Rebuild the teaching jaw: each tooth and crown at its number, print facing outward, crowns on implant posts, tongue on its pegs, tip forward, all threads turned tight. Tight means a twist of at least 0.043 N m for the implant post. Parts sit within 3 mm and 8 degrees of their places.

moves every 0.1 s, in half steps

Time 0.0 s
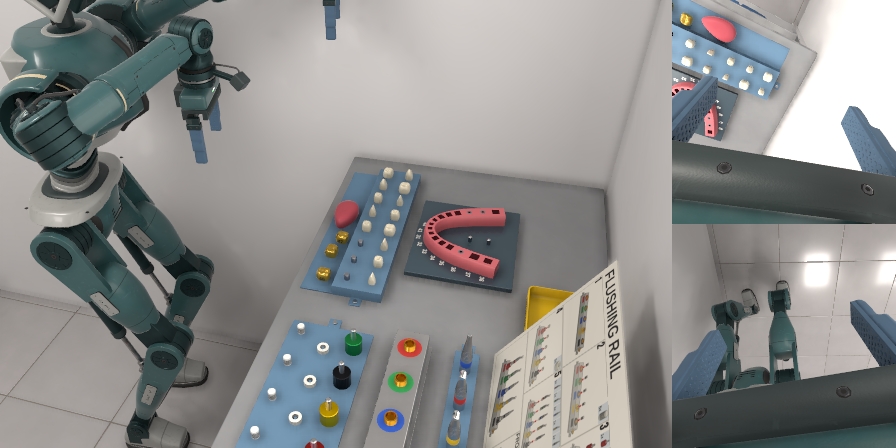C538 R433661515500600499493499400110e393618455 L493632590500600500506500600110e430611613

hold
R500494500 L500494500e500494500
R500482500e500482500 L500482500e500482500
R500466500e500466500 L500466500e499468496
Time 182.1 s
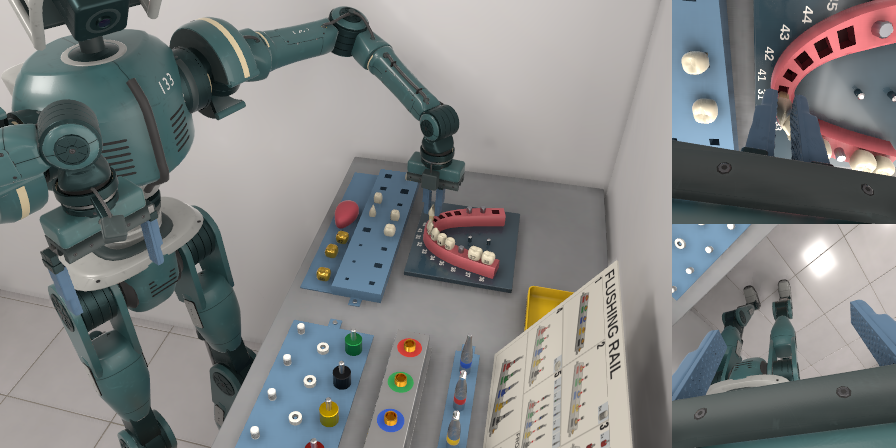C538 R426642398499600500434499425110e357599375 L545713530500600500591500458013e500632584

L500512500
L500512500
L500512500
L500510500
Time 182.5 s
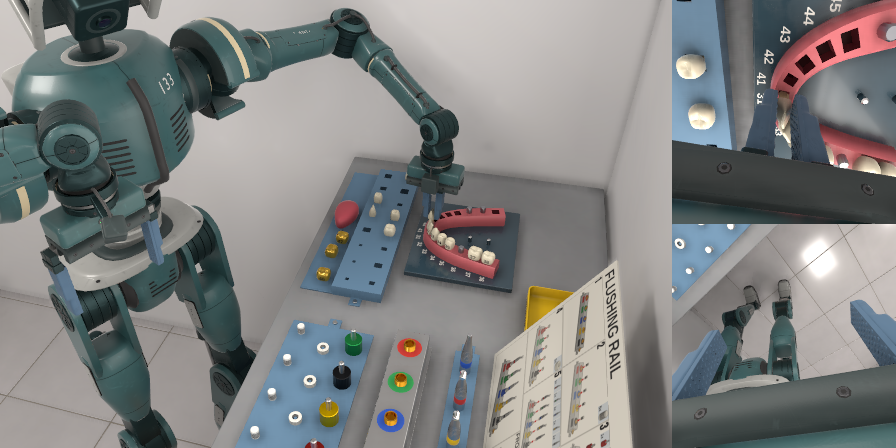C538 R426642398499600500434499425110e357599375 L545716530500600500591500458013e500633583

L500510500
L500512500
L500512500
L500512500
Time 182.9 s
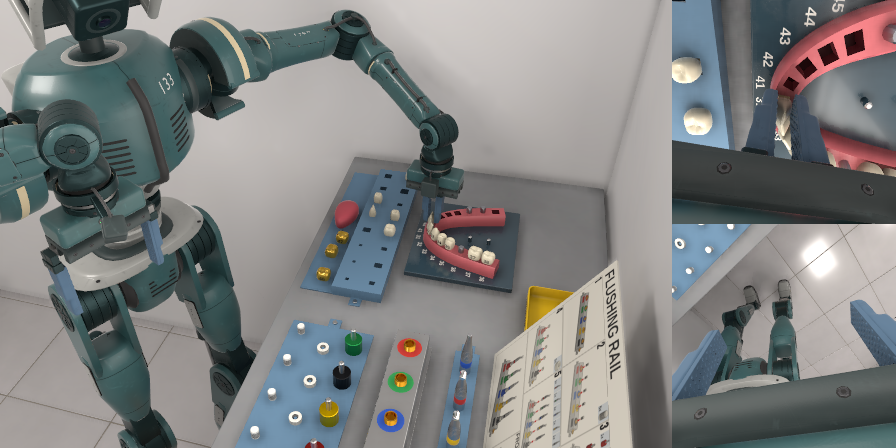C538 R426642398499600500434499425110e357599375 L545718530500600500591500458013e500634583

L500512500
L500510500
hold
hold
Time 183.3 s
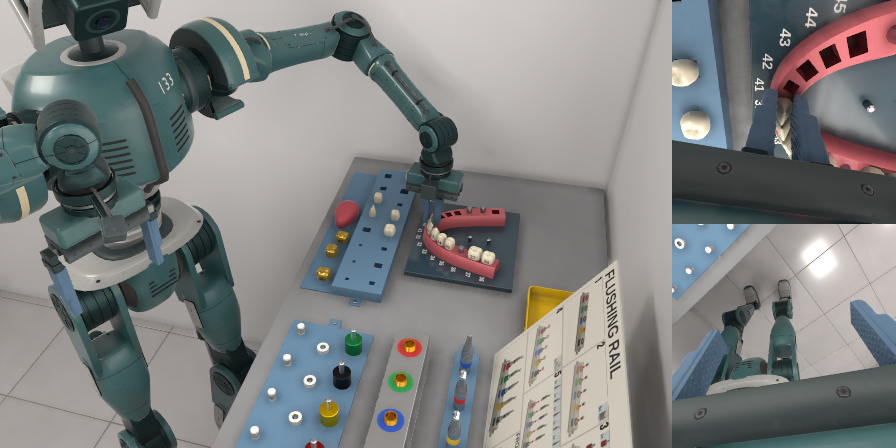C538 R426642398499600500434499425110e357598375 L545720530500600500591500458013e501634582

L500502500500498500510
L500502500500498500508
hold
hold
hold
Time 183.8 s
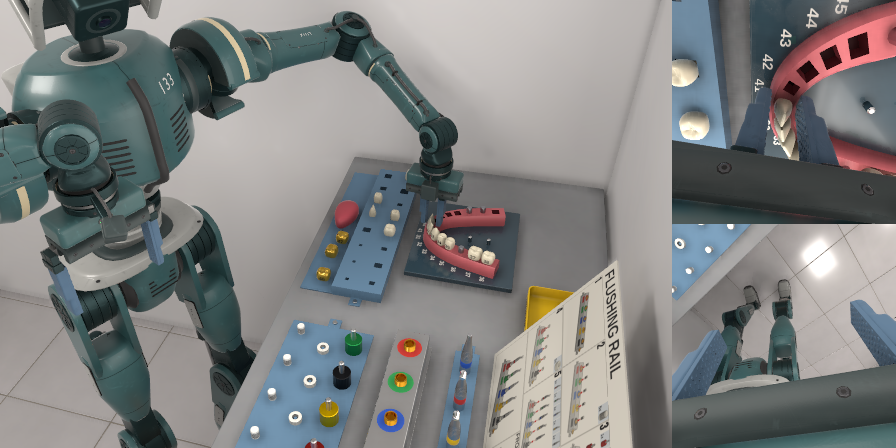C538 R426642398499600500434499425110e357599375 L545720530500600500591500459023e501634582

hold
hold
hold
L500484500
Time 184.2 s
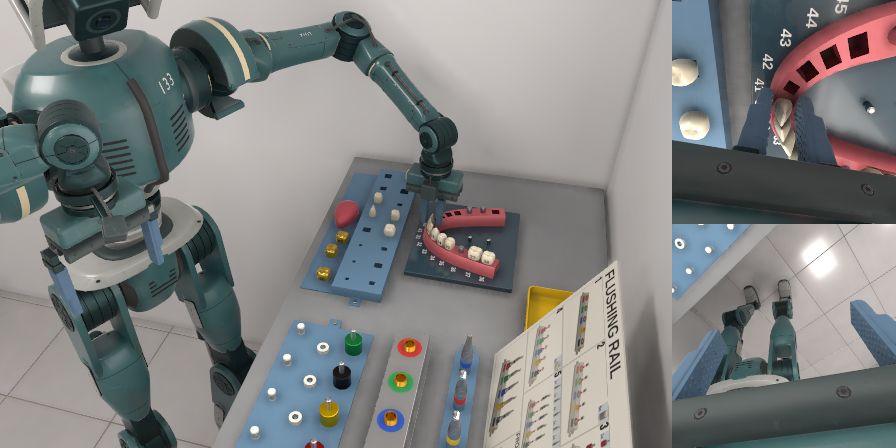C538 R426642398499600500434499425110e357599375 L545720530500600500591500459021e501634582

L498466501
L484450506
L465446516500496500506
L433462530500492500500
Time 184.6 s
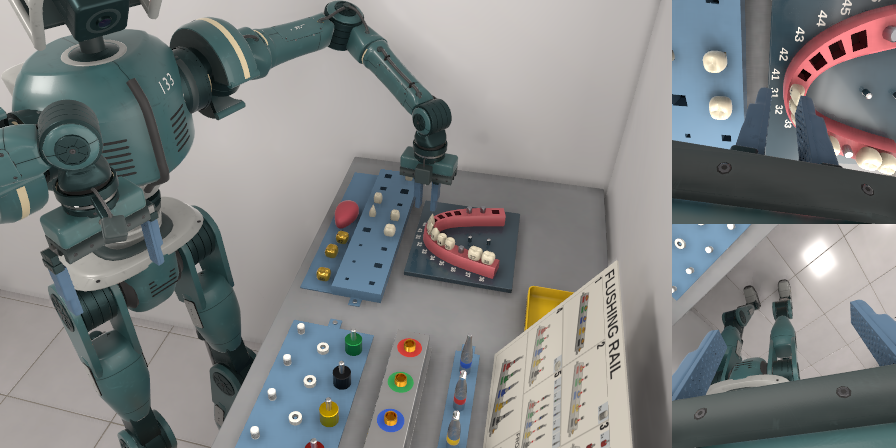C538 R426642398499600500434499425110e357599375 L540709532500600500592500461027e497630587

L408486542500488500500e446460553
L400504545500486500500e440462550
L407510541500488500500
L423520532501490502500
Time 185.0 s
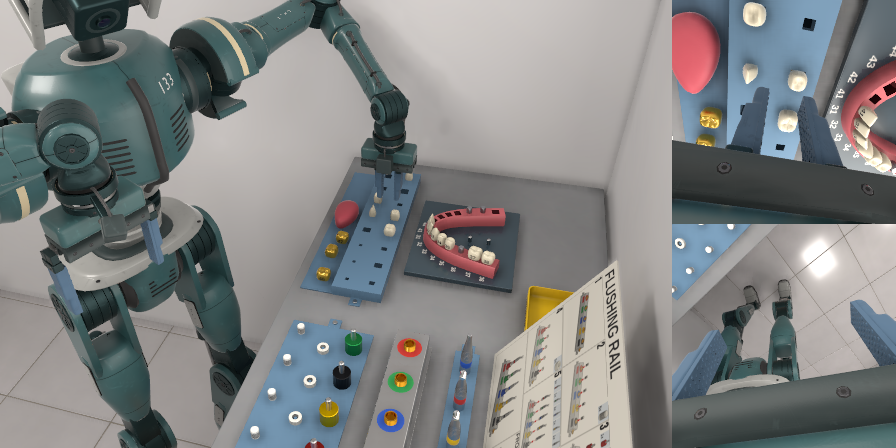C538 R426642398499600500434499425110e357598375 L519710541501600500595499469027e485621597

L443530523501492502500
L468532514
L487528506498498501500
L498516501
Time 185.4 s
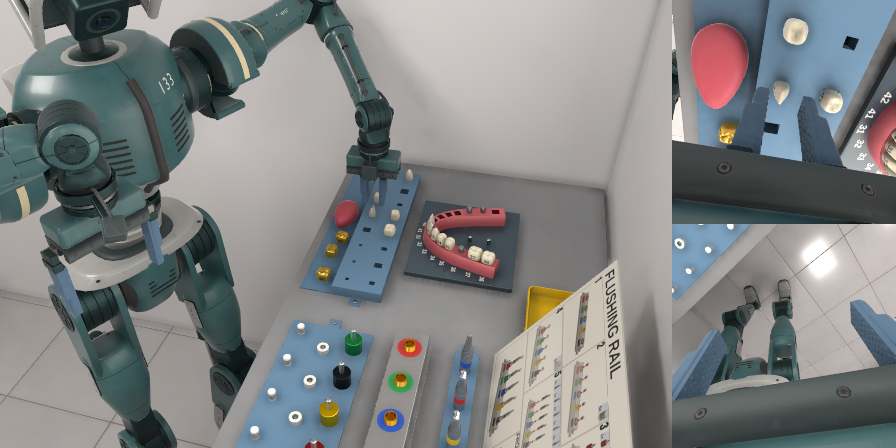C538 R426642398499600500434499425110e357599375 L513716544500600500596500473027e483619598

hold
hold
L498506501
L497514502
L498520501
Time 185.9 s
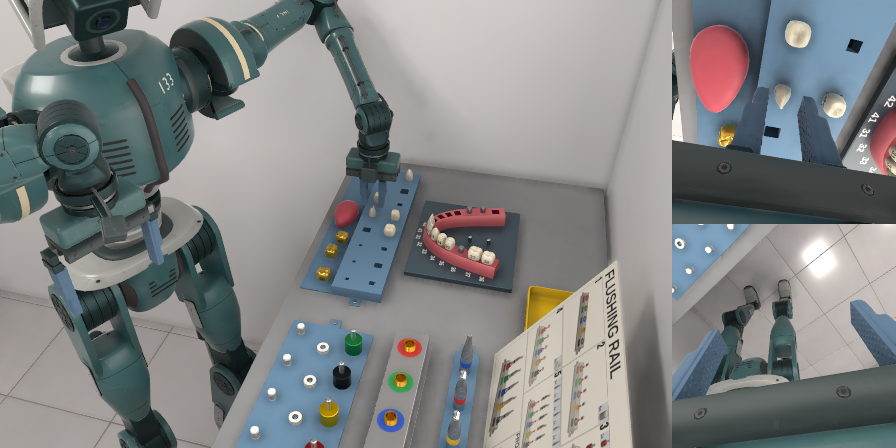C538 R426642398499600500434499425110e357599375 L513718544500600500596500473027e483620598

L500524500
L500524500
L500520500
L500512500
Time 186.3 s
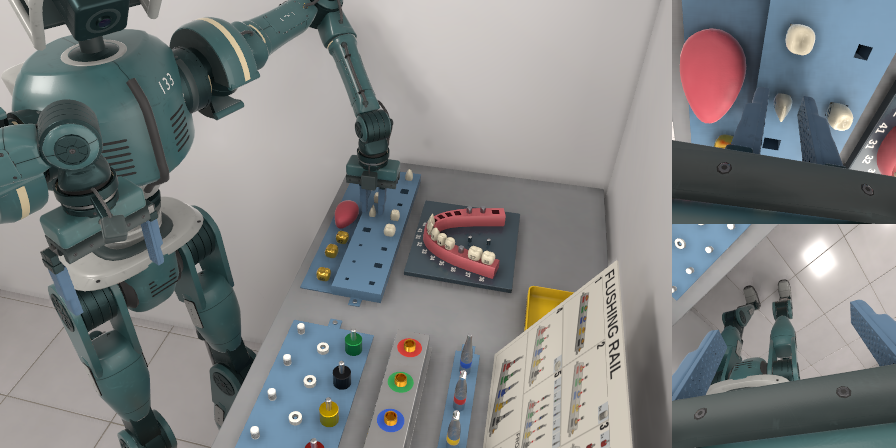C538 R426642398499600500434499425110e357599375 L513723544500600500596500473027e486621596

L500508500
hold
hold
L500500500500500500473
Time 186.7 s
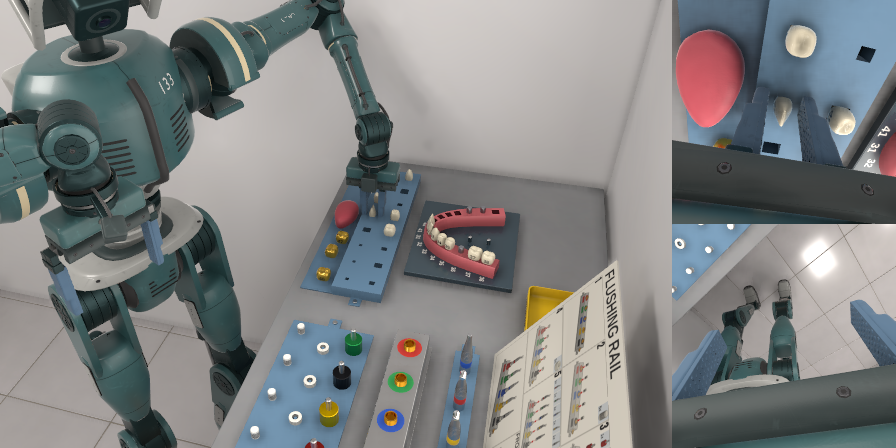C538 R426642398499600500434499425110e357599375 L513724544500600500596500473027e486622596

hold
hold
hold
hold
hold
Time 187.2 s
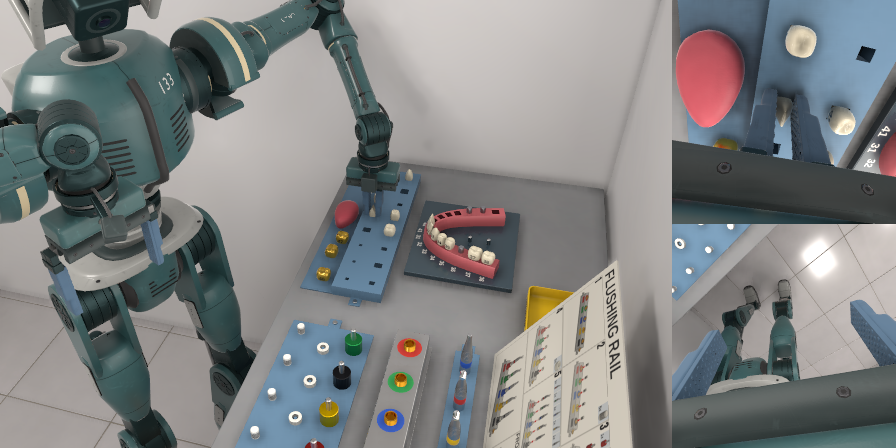C538 R426642398499600500434499425110e357599375 L513724544500600500596500473014e486622596

L500480500
L502456499500502500500
L513428494500510500500
L529414490500518500500
